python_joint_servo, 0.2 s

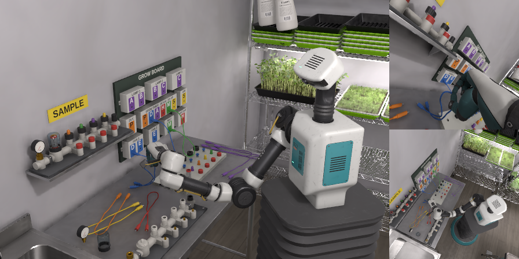R joints 33 -3 86 -73 -85 65, 538 -376 180, 19 -59 -79, 13 -78 61, 0, tips 18 38 106, 19 51 108, 7 45 63, -10 43 56, -22 42 51. Torso joints 341. Base. Camera 709 1118 975, -22 -89 -40, -97 23 0
arm.servo_j([0.568, -0.053, 1.503, -1.282, -1.485, 1.143])
arm.gripper.move(0.000)
arm.move_thumb(0.018, 0.038, 0.106)
arm.move_index(0.019, 0.051, 0.108)
arm.move_middle(0.007, 0.045, 0.063)
arm.move_ring(-0.010, 0.043, 0.056)
arm.move_little(-0.022, 0.042, 0.051)
torso.move(0.341)
base.move(0.000, 0.000, 0.000)

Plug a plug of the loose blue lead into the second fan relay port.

arm.servo_j([0.596, -0.122, 1.447, -1.217, -1.610, 1.174])
arm.move_thumb(0.020, 0.057, 0.093)
arm.move_index(0.023, 0.035, 0.095)
base.move(0.000, 0.000, 0.001)
